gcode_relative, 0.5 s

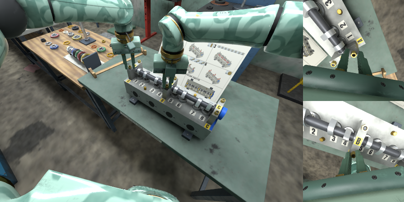R 510 28 188, 0 0 -100, 16 -99 0, 12. L 596 213 188, 0 0 -100, -35 94 0, 22. Base. Head 12 52. Camera 153 16 532, 60 13 -79, 21 -98 0

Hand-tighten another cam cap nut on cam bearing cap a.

T1 G91 G1 X0.0 Y-0.6 Z-0.3 A0.0 B0.1 C-57.5 S0.2
T2 G91 G1 X0.3 Y-0.1 Z0.5 A0.2 B0.1 C39.8 S22.2
